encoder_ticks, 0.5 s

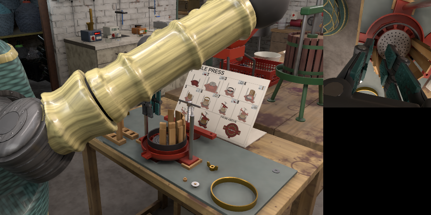R joints 126 36 54 119 -70 -67 -5, 624 -103 209, 0 -1 -100, 97 -26 1, 23. Torso joints 631. Base. Camera -211 -692 652, 77 50 -39, 55 -84 0
3482,2463,2668,3405,1252,1283,1988,23,631,0,0,2048

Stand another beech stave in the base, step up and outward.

3490,2371,2667,3363,1300,1316,2297,23,632,0,0,2048
